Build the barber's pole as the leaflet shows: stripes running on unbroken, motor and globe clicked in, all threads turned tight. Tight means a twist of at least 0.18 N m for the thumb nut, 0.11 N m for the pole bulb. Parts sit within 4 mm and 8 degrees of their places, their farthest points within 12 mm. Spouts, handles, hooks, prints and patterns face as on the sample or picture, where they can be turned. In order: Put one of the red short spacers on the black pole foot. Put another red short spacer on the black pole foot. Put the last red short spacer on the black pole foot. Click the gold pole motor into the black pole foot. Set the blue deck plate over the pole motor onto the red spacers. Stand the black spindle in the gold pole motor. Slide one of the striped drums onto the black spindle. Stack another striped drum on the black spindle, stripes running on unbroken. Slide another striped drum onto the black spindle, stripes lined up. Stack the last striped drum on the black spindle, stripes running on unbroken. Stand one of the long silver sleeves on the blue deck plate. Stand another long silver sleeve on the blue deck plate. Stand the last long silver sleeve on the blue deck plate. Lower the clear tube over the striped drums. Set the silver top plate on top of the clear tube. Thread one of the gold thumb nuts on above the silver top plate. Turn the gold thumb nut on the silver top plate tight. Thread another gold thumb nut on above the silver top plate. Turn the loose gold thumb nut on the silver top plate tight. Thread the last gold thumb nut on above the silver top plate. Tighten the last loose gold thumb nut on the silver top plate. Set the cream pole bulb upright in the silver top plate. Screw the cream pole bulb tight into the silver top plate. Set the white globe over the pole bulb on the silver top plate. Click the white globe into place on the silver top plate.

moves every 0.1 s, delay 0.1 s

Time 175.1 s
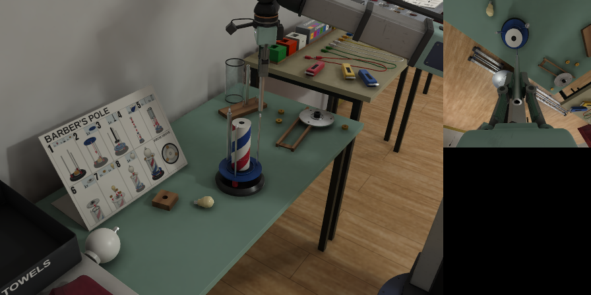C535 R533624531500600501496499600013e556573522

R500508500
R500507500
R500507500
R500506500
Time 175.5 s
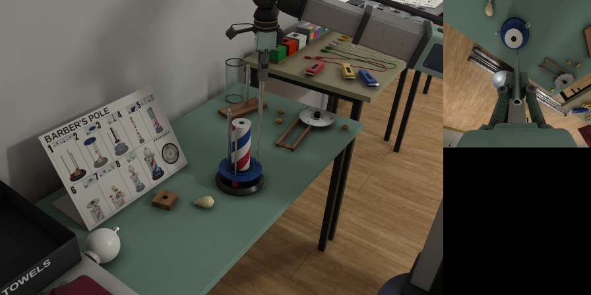C535 R533627531500600501496499600013e556576522

R500505500
R500504500
R500504500
R500504500
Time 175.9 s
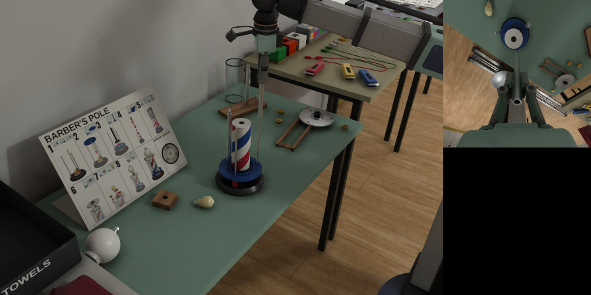C535 R533629531500600501496499600013e556578522

R500504500
hold
hold
hold
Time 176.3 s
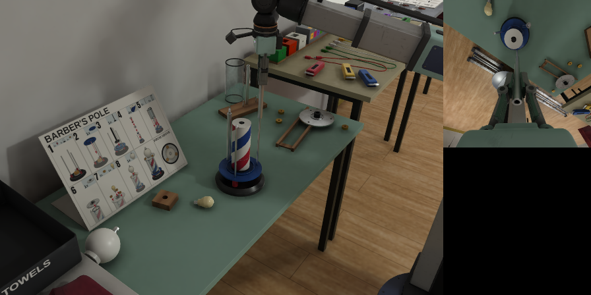C535 R533630531500600501496499600013e556579522

hold
R500505500
R500512500
R500525500
R500536500
